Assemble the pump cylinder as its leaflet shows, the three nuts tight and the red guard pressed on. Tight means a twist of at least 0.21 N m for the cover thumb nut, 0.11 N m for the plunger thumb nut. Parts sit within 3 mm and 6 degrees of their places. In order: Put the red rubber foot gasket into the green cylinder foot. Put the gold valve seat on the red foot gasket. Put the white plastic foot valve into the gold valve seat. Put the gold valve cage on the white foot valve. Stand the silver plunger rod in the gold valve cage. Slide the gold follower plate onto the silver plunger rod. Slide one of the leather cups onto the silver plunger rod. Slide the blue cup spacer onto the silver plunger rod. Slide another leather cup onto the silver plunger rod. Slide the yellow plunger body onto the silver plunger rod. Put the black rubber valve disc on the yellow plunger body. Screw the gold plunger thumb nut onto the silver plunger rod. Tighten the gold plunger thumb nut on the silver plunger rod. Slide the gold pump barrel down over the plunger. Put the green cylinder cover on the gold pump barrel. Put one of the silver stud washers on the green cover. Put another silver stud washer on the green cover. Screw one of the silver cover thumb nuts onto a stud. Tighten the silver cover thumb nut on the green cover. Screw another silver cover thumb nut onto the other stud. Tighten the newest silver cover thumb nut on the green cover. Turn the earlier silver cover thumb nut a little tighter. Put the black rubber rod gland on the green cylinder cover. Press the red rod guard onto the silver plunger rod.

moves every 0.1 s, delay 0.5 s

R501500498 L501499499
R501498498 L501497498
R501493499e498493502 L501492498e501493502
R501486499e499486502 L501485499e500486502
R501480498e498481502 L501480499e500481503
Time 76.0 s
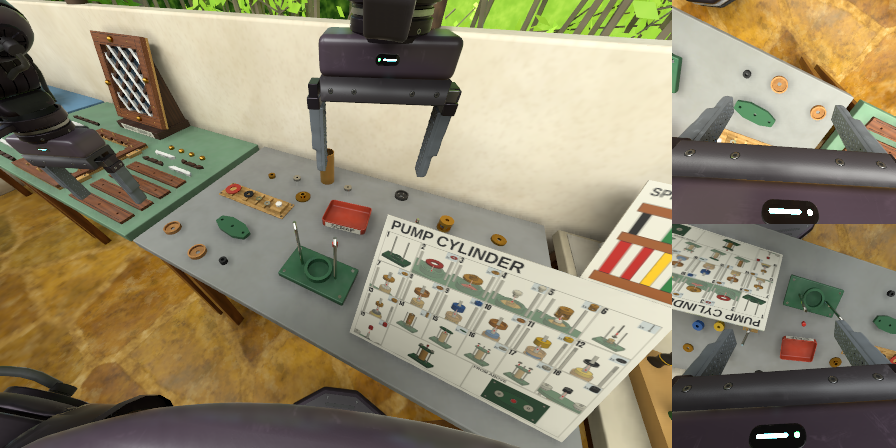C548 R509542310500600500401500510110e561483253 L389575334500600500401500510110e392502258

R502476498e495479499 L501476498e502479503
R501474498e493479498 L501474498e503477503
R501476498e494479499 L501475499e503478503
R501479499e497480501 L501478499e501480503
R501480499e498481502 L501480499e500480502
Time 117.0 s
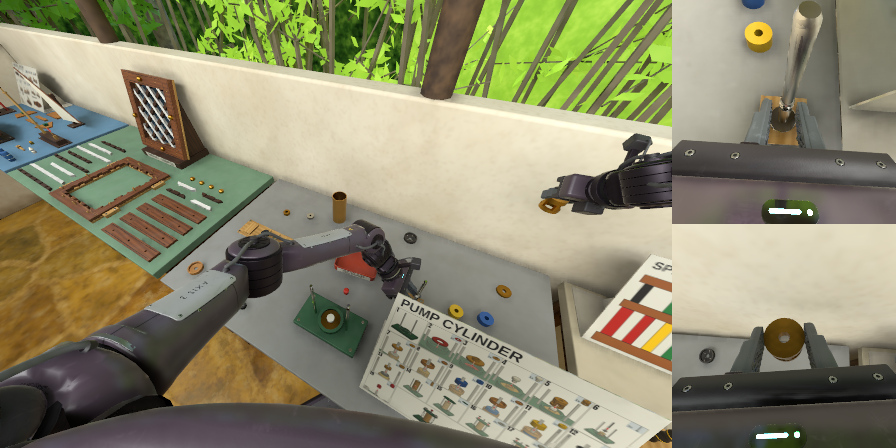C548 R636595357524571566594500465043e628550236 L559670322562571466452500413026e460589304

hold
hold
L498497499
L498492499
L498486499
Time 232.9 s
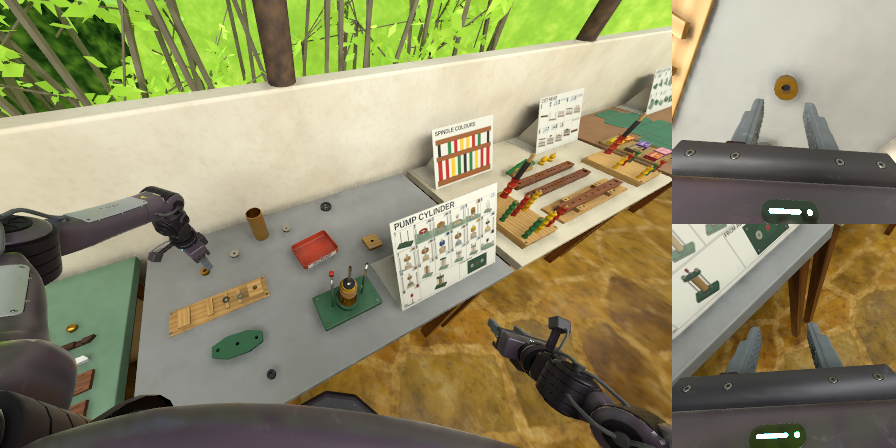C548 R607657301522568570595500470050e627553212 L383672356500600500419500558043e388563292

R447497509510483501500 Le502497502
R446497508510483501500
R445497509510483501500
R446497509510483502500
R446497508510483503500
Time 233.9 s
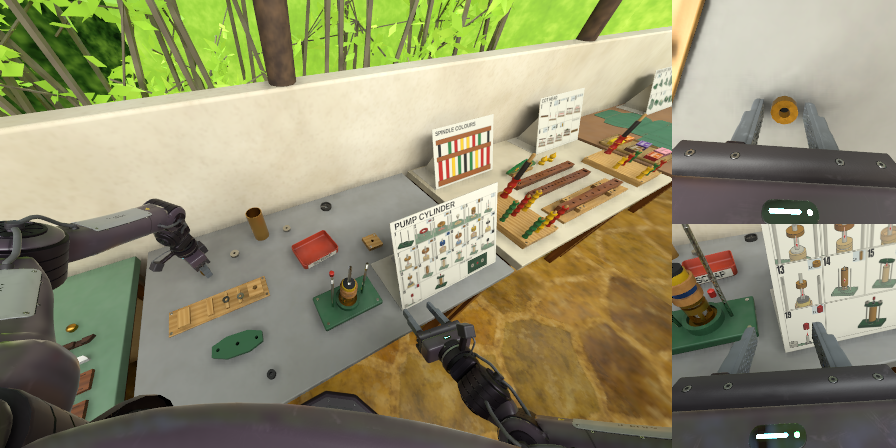C548 R550654312472539588595500531061e625577240 L382679353500600500419500558043e389566292

R472498502504491503500
R483498501503494502500
R492499500
hold
hold
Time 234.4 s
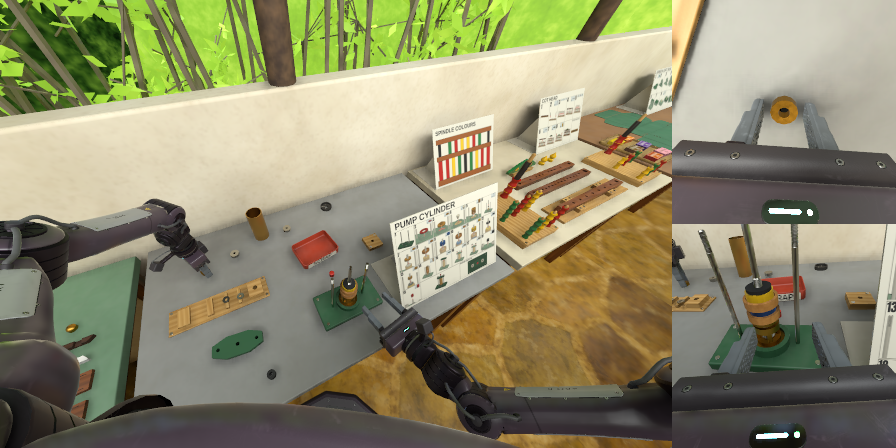C548 R522653316444522580582500558061e617588253 L382679353500600500419500558043e389566291

hold
hold
hold
R502499499
hold
hold
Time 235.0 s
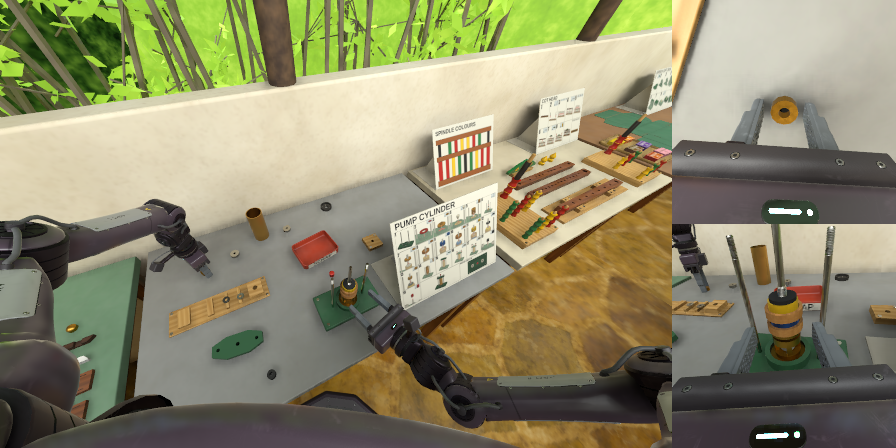C548 R515653317437517576577500563061e613591257 L382679353500600500419500558043e389566291

hold
L501499499500500500475
hold
hold
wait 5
L501495499
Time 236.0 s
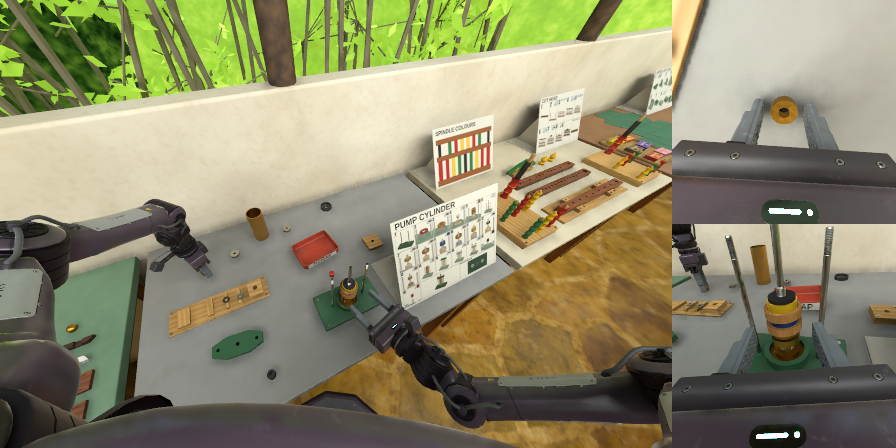C548 R515653317438517576577500563061e614591257 L382679353500600500419500558042e389566292

L501490499
L505486498
L512485497
L523483495500499500500
L532480493
L540477492
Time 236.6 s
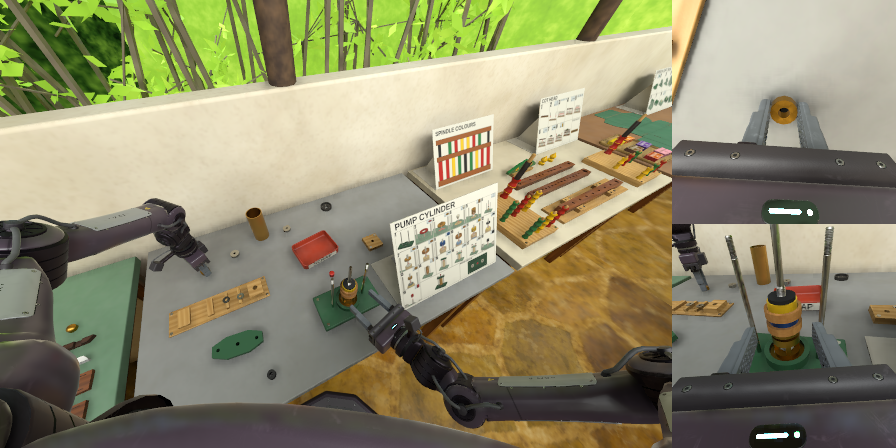C548 R515653317438517576577500563061e614591257 L382678353500600500419500559029e389566291

L544475491500499500500
L545474492
L545475491500499499500
L546475491e505490508
L546475490500499500500
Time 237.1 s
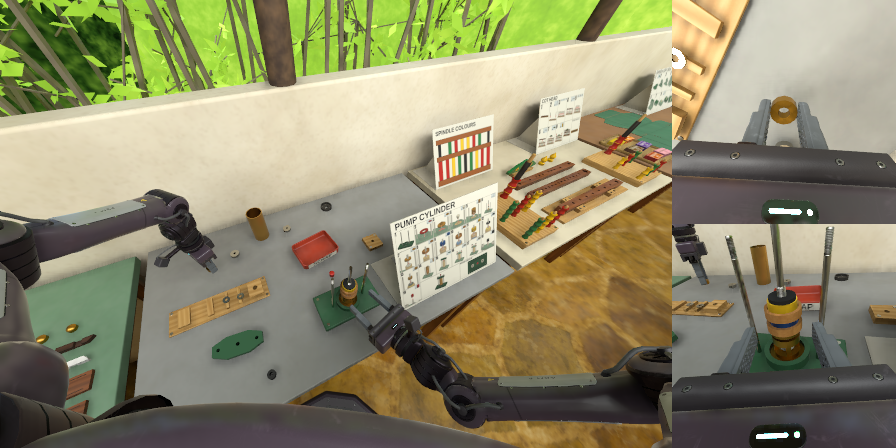C548 R515653317438517576577500563061e614591257 L393669351500600500418500558029e385561288

L546475490
R501500498 L545476490499499500500
L545475491e515486516
L546475490e520476519
L546475490500499500500e522473518
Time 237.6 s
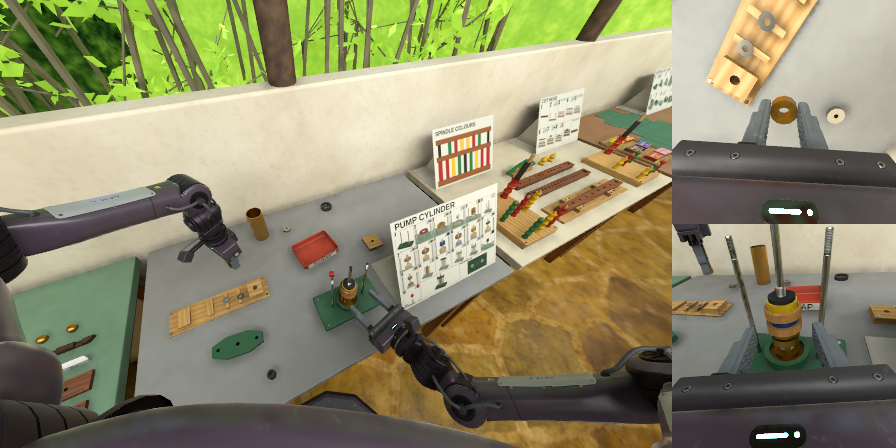C548 R515653317438517576577500563061e614591257 L418655347500600501417500556029e384557287

L546476489e525476518
L545477488e527478517
L545476489500499499500e530478516
L546477489e532476514
R500499499 L546479490e535481514
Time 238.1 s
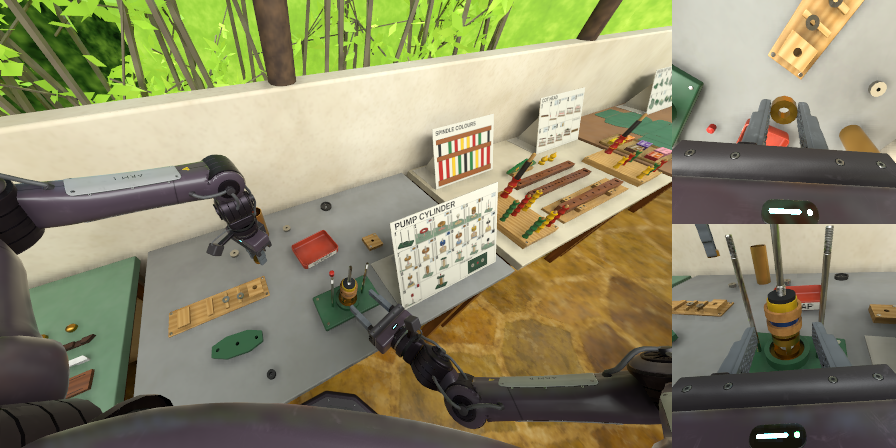C548 R515653317438517576577500563061e614591256 L444641342500600500416500555029e391549294

L546480489499499500500e535488514
L547482489e538487512
L548485490e542483509
L549488490e543489508
L546493490501499499500e540496507
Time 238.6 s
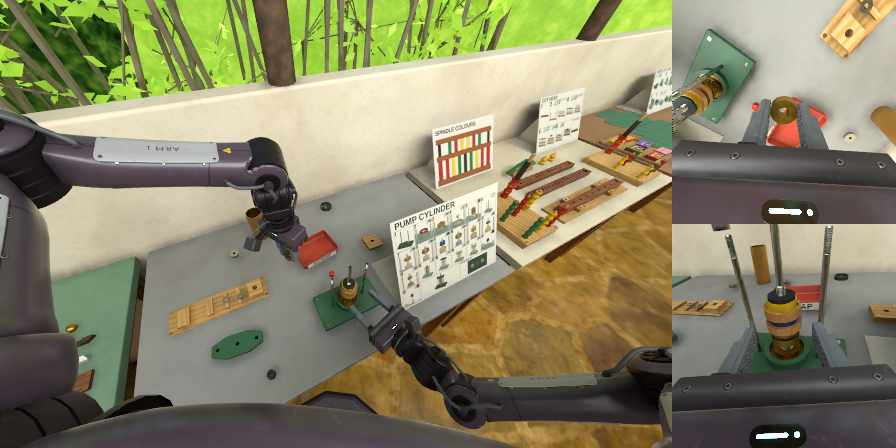C548 R515653317438517576577500563061e613591257 L469628337500600501416500553029e406535303

L540498492
L532500495
L521502496500500500500
L511501497
L503500498
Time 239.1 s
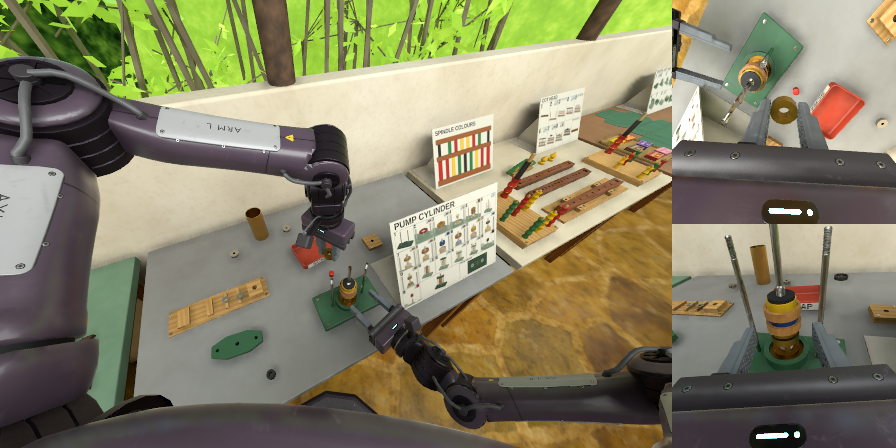C548 R515653317438517576577500563061e613591257 L496620331500600500415500552029e427527309

hold
hold
hold
hold
hold
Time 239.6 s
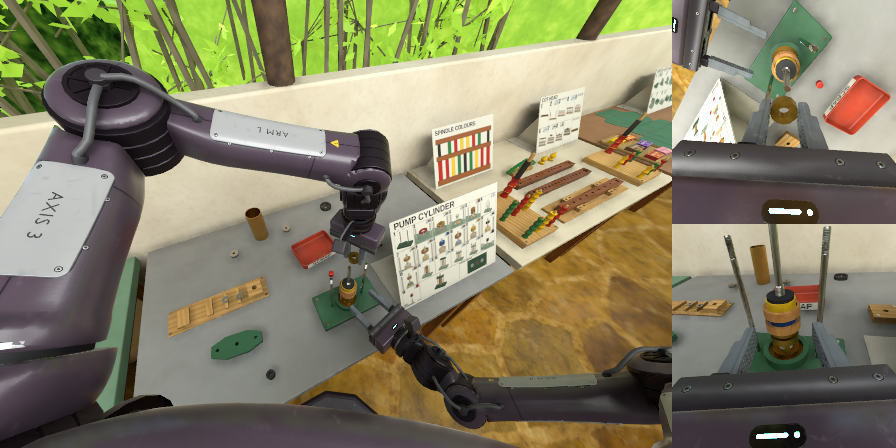C548 R515653317438517576577500563061e613591257 L509621329500600500414500552029e441528310

L498499500
hold
L498499499
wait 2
R495500503 L495501494
R491501508 L492502489
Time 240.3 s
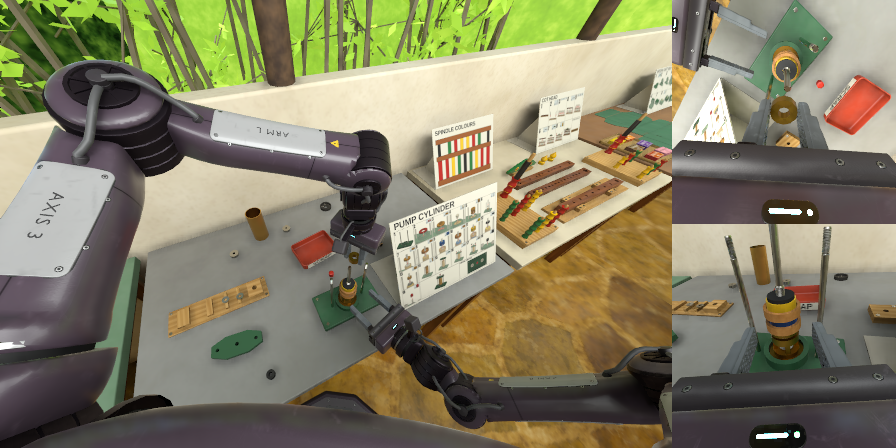C548 R515653317437517576577500563061e613591257 L509621329500600500414500552029e441528311

R487502512 L492504490
R485503515500499500500 L494507494
R486503514 L497510497
R489502512 L499512499
R491502509 L500518499
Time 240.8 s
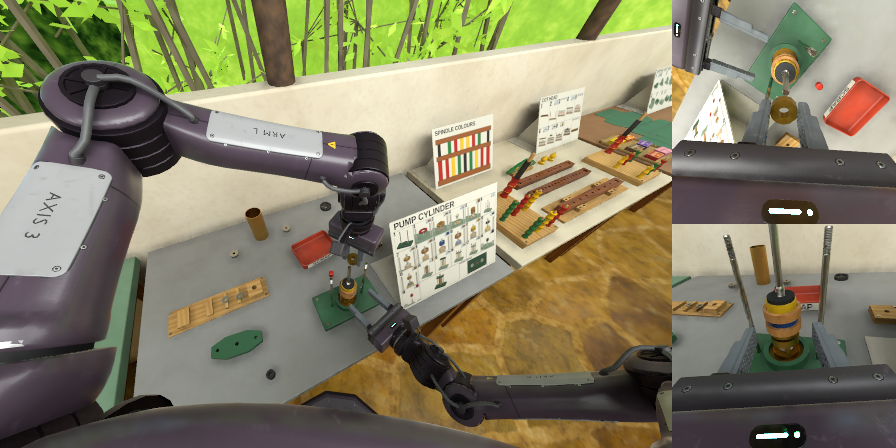C548 R514653318437517576577500563061e612591257 L508622328500600500414500552029e440528311

R492501507500500500480 L500523498
L499525498e504513504
R498499500 L499524499e506511503
L499523499
L499520499
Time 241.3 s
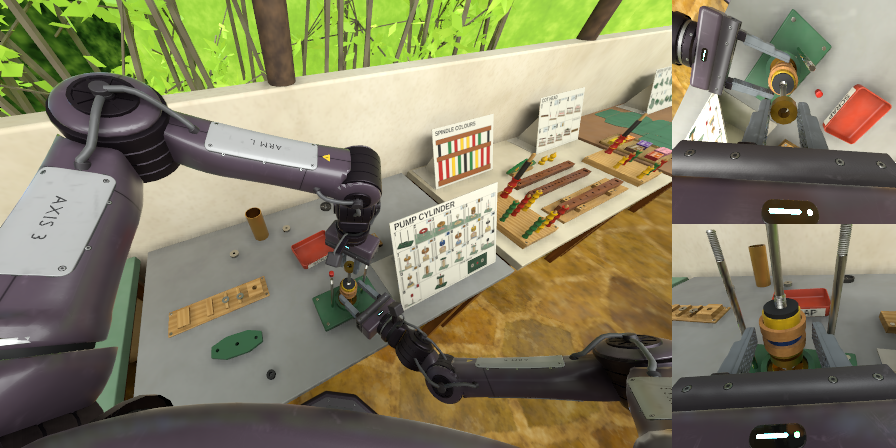C548 R507655325437517576577500564061e608595262 L507627326500600500414500552029e438531311

L499514499
L499508500
L499504499
hold
hold
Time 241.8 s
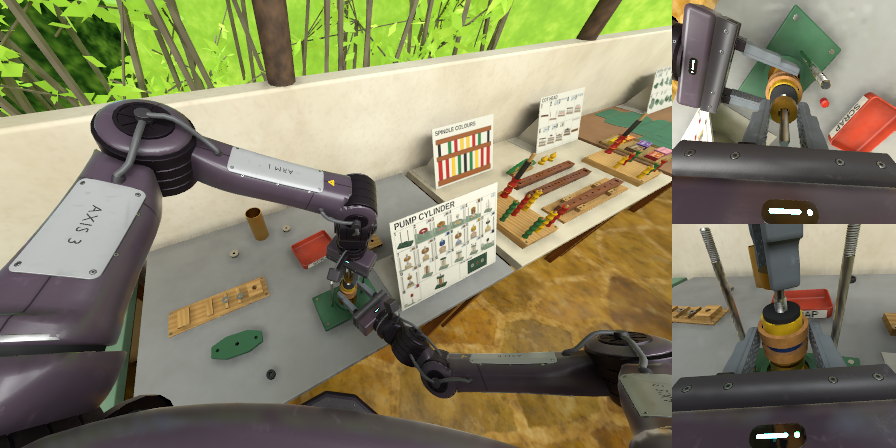C548 R506655327437517576577500564049e606596263 L507641326500600500414500552029e441538313

hold
hold
R498500499
R497500499
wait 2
L499499499500523499500
L499499499500547499500e507486497
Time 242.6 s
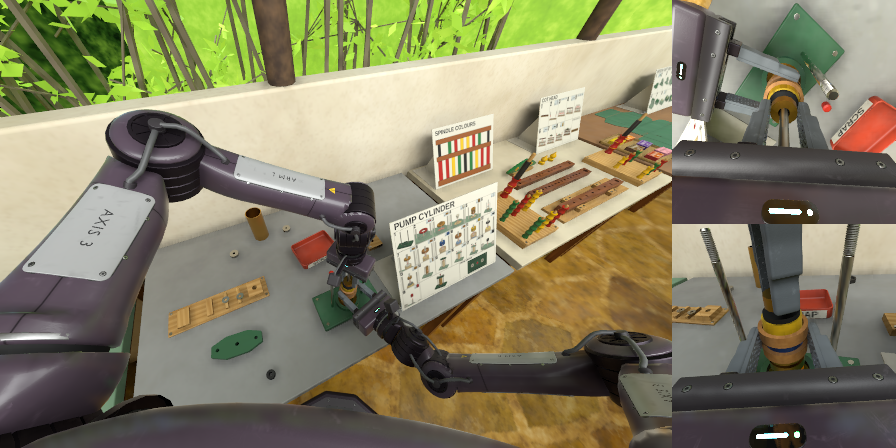C548 R506655327437517576577500564049e606596263 L507645326500600500414500552029e442541314

L500499499500554500500
L500499499501555500500
L500499499500555499500e510484495
L500499499500554500500
L500499498501554500500
L500499498500555499500e506493497
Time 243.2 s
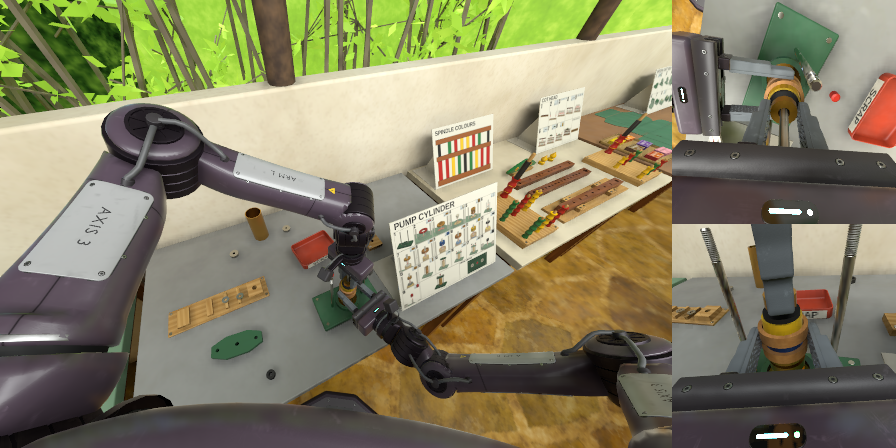C548 R506655327437517576577500564049e606596263 L506645326500600500438500578029e443538313

L500499499500555500500e503498499
L499499499500555500500e502500500
L499499498500555499500e500502501
L499499498500555500500e499503501
L500499498500554500500e502501500
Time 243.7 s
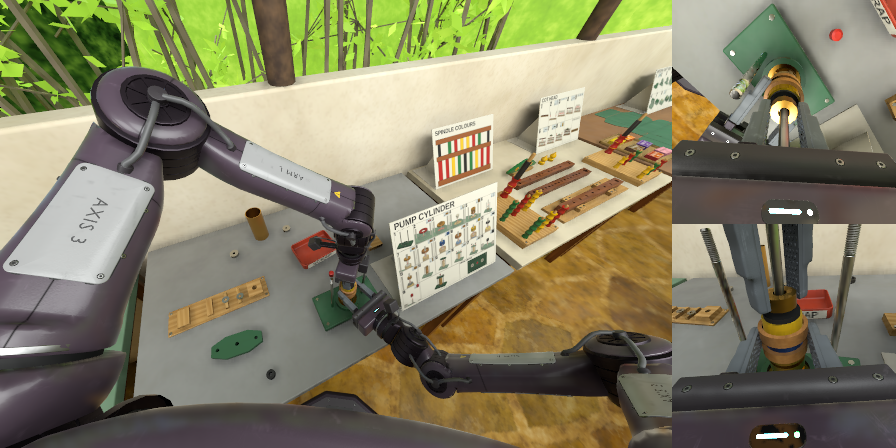C548 R506655327437517576577500564049e606596263 L506645326500600501537500593029e448529311

L500499498500554500500e501501500
L499499498500555500500e499503501
L499499498500555499500e500502501
L499499498500555499500e501500500
L499499498500555500500e500503501
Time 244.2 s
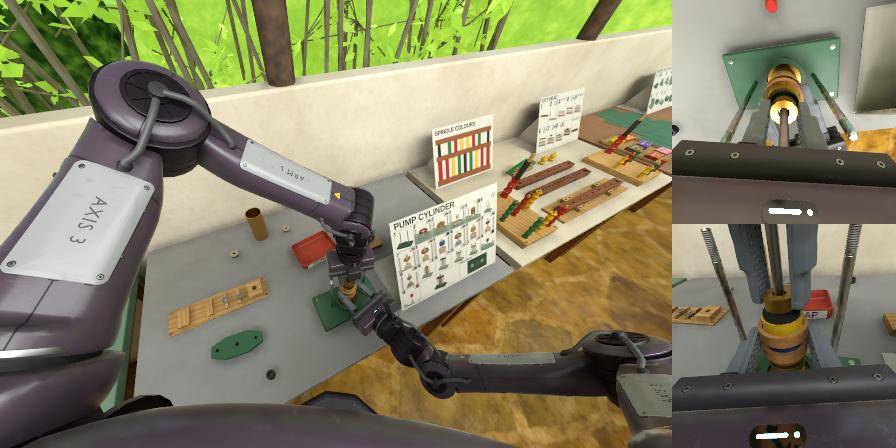C548 R506655327437517576577500564049e606596263 L507645326500600501599500512029e449528310

L499499498500554500500
L499499499500554500500e502500500
L499499499500555500500e498505502
L499499499500555500500e500503501
L499499499500554500500e502501500
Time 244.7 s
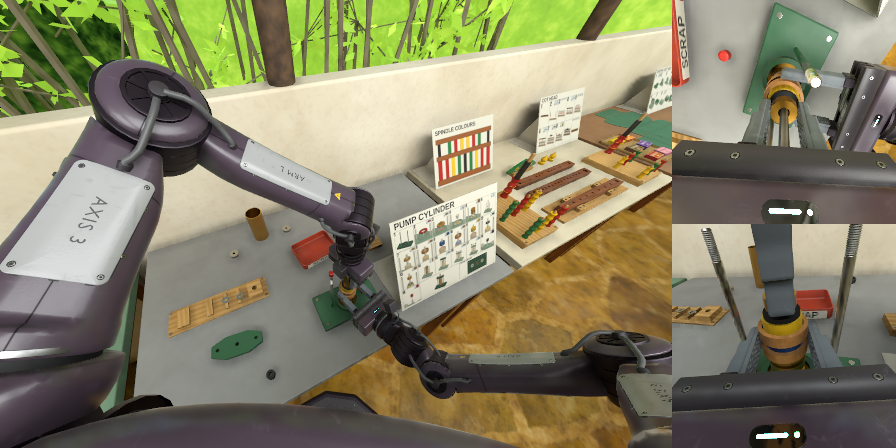C548 R506655327437517576577500564049e606596263 L507645326500600501559500419029e449528310

L499499499500555500500e500501500
L499499499500555500500
L499499499500551500515
L499499499500531500509
L499499499500510500500
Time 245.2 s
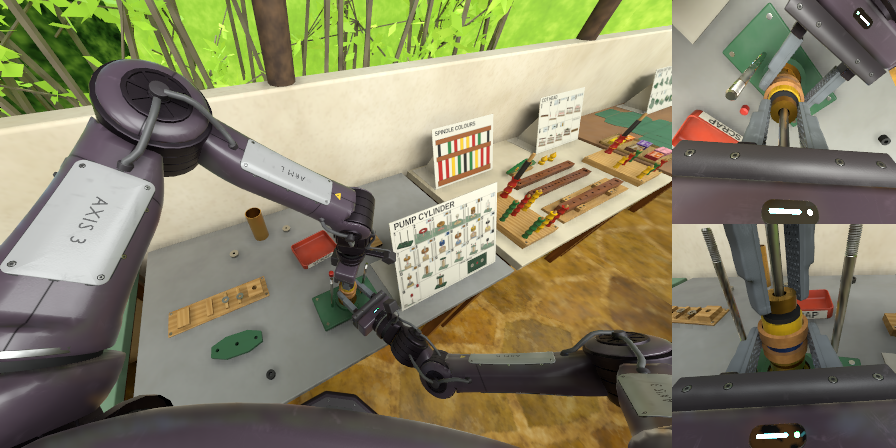C548 R505655327437517576577500564049e606596263 L507645326500600501459500409029e449528310

L499499499
hold
hold
hold
hold
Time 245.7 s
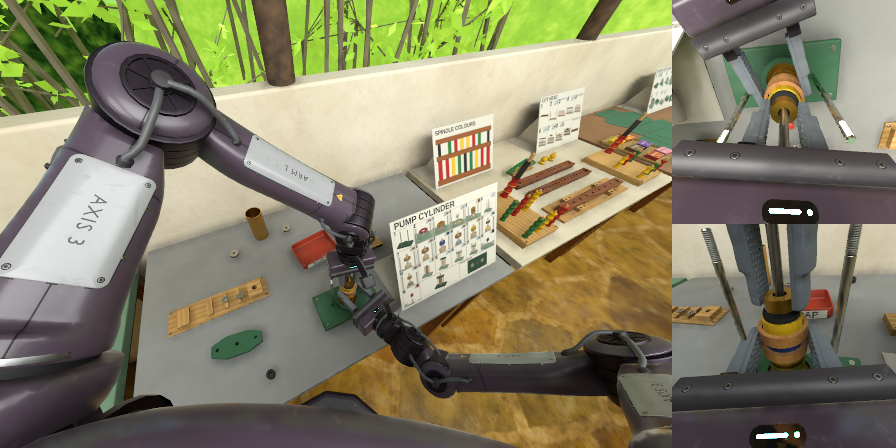C548 R505655327437517576577500564049e606596264 L507645326500600500403500476031e452525309

L499499499500476499500
L499499499500451499500
L498500499500443500500
L498500499500443500500
L499499499500443500500
L499499500500443500500
L499500499500443499500
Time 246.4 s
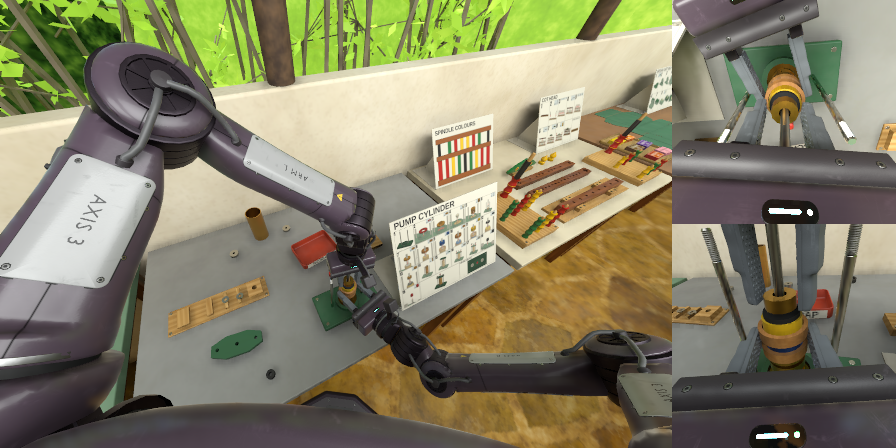C548 R505655327437517576577500564049e605596264 L507645326500600500407500463038e451526309

L499500499500443499500
L499499499500443500500
L499499499500443500500
L499500499500443500500e496514502
L499500499500443500500
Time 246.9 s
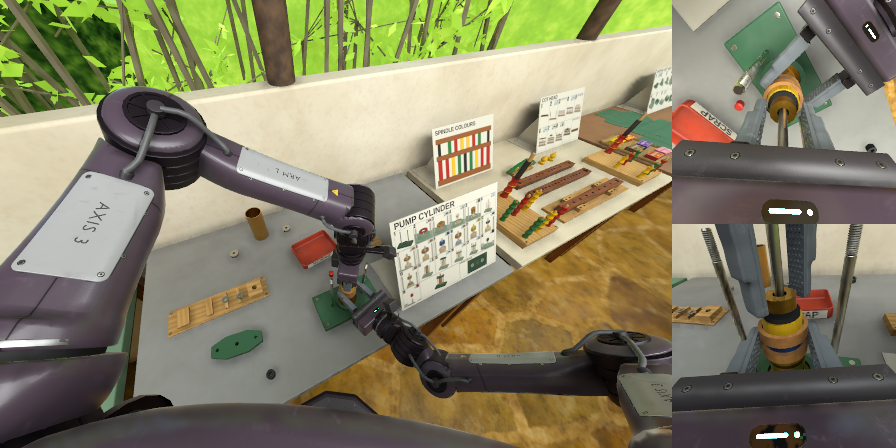C548 R505655327437517576577500564049e606596264 L507645326500600500492500400038e444536313

L499499499500443500500e498509501
L498499499500443500500e501503500
Re498498504 L499499500500442500500e502499500
L499500499500443500500e502501500
L499500499500443499500e501500500
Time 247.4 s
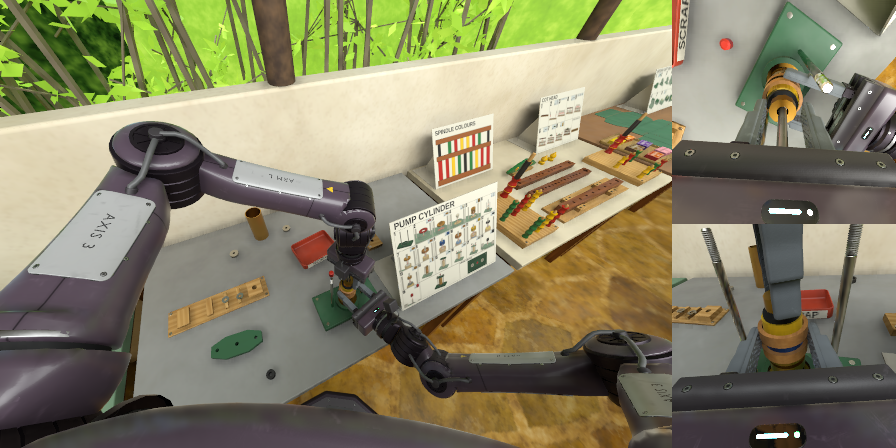C548 R505655327437517576577500564049e606596264 L507645326500600500585500448038e440545315

L499499499500443499500e501501500
L499499499500443500500e503498500
L499500499500443500500
L499499499500443500500e501502500
L498500499499442500500e501498500
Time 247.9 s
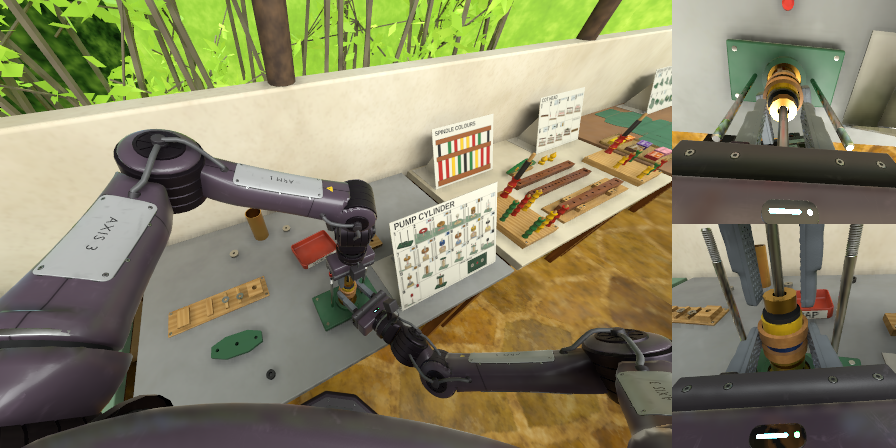C548 R505655327437517576577500564049e606595264 L507645326500600500585500553038e439547315

L499499499500443499500e500498500
L499499499500443499500
L499499499500442500500e497512501
L498500499499447500480
L499500499500468500500
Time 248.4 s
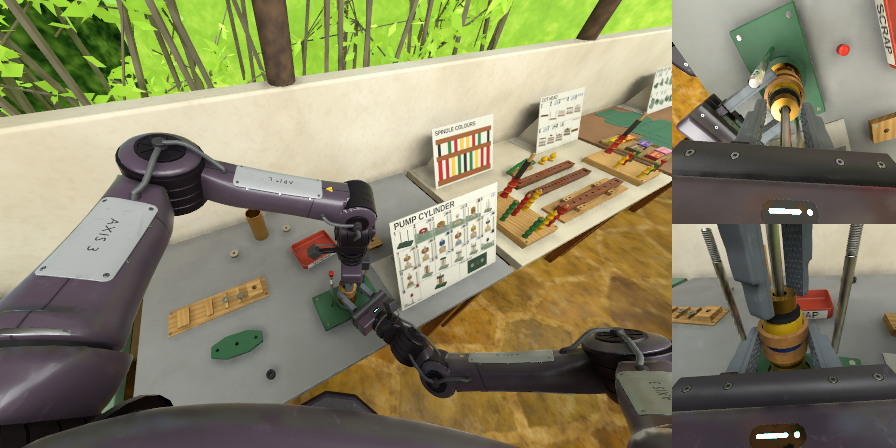C548 R505655327437517576577500564049e606595264 L507645326500600500491500600038e439547315

L499500499500489500500
hold
hold
hold
L500499498500504500500e503495500
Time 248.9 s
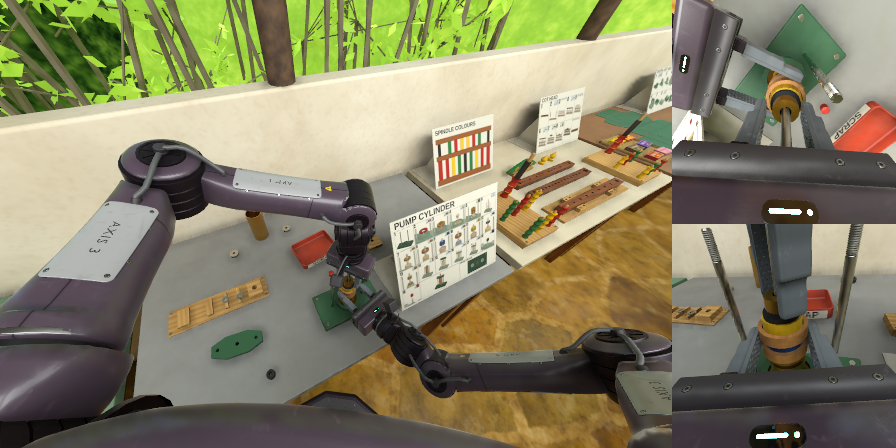C548 R505655327437517576577500564049e605595264 L507645326500600500408500538038e438551315

L500499498500525500500e508480499
L500499498500547500500
L500499499500556500500e508482498
L500499499500557500500
L500499498500557500500
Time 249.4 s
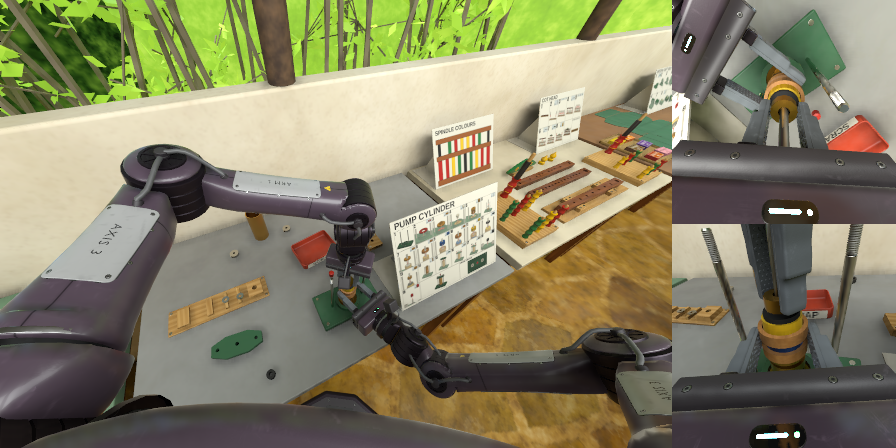C548 R506655327437517576577500564049e606595264 L506645326500600500404500529029e438552315

L500499498500557499500
L500499499500558499500
L500499499500558500500
L500499498500557500500
L500499498500557500500e510484496
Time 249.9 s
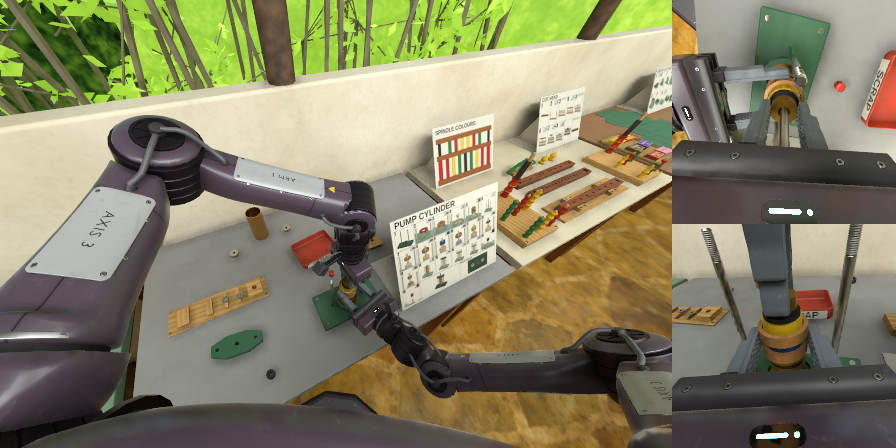C548 R506654327437517576577500564049e606595264 L507645326500600500455500590029e441542314

L500499498500557499500
L500499498500557499500e512483494
L500499498500558500500e510488495
L500499498500558500500e503498499
L500499499500557499500e499502501
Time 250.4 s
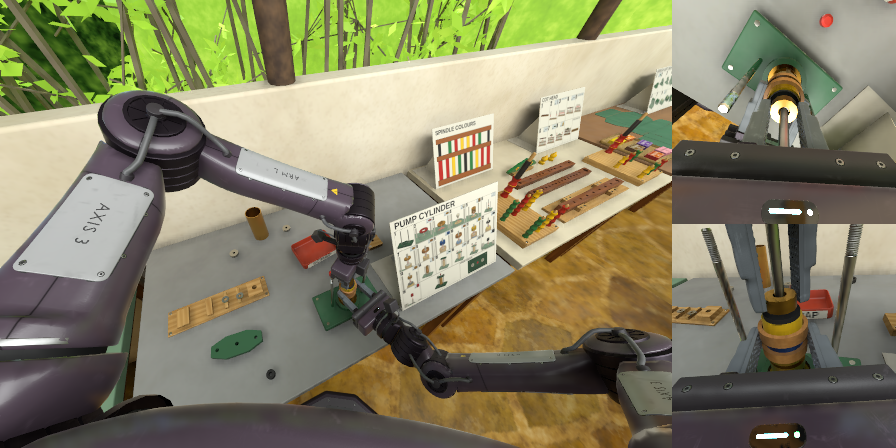C548 R506654327437517576577500564049e606595264 L506645326500600500560500580029e445535313

L500499499500557499500e500500500
L500499499500557499500e499501500
L500499499500557499500e498503501
L500499499500557499500e498504502
L500499499500557499500e499502501
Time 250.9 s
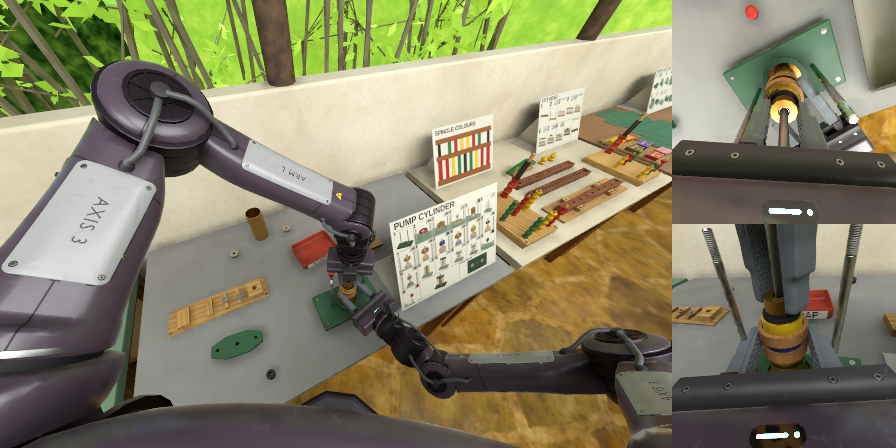C548 R505655327437517576577500564049e605596264 L506645326499600500598501481029e449529310

L500499498500557499500e500500500
L500499498500557500500e500502501
L500499499500557500500e500502501
L499499499499557500500e501499499
L500499499500557499500
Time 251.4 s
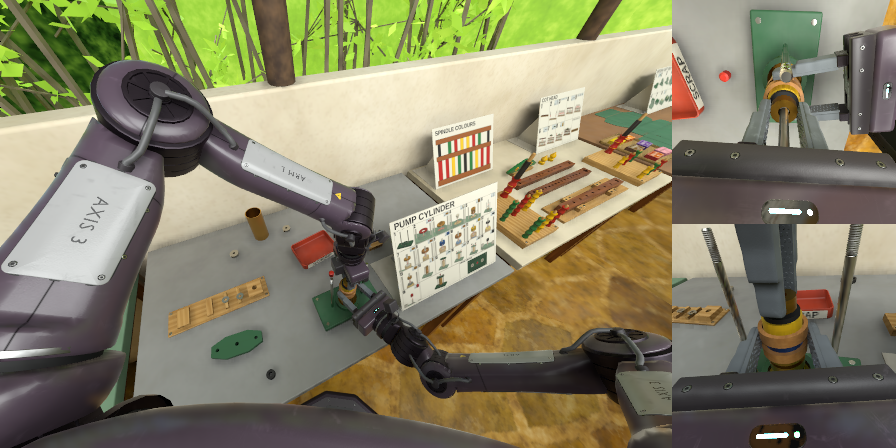C548 R505655327437517576577500564049e605596264 L506645326499600500528500404029e449529310

L500499498500553500515
L500499499500533500509
L500499499500511500500
hold
hold
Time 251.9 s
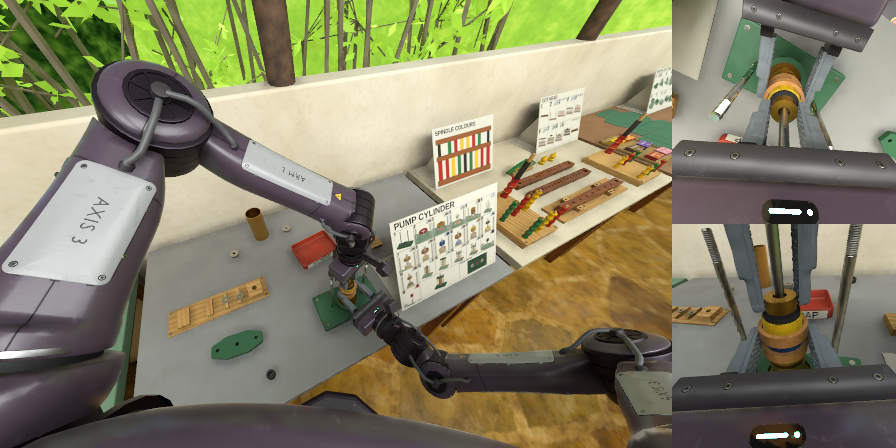C548 R506655327437517576577500564049e605596264 L506645326500600500426500432029e450528310

hold
L498500499
hold
hold
hold
